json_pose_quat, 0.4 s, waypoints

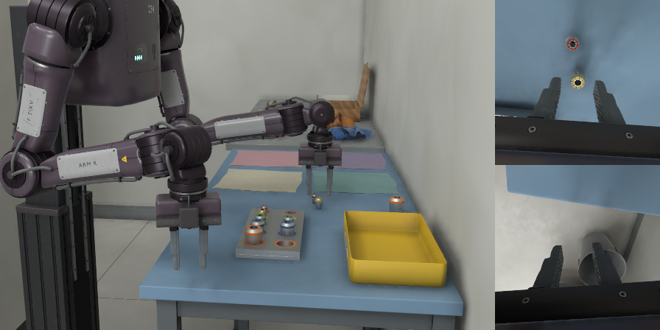R 342 -301 75, 0 1 -100, 93 37 0, 35. L 488 300 52, 0 0 -100, 99 17 0, 40. Base. Camera 698 -1256 493, -25 94 -23, 97 25 0
{"right": {"position": [0.342, -0.301, 0.075], "rotation": [0.002, -0.561, -0.828, -0.002], "gripper": 0.035}, "left": {"position": [0.488, 0.300, 0.052], "rotation": [0.001, 0.645, 0.764, 0.002], "gripper": 0.040}, "base": [0.000, 0.000, 0.000]}

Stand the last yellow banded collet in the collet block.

{"right": {"rotation": [0.002, -0.561, -0.828, -0.003]}, "left": {"position": [0.489, 0.299, 0.029], "rotation": [0.000, 0.642, 0.767, 0.002]}}
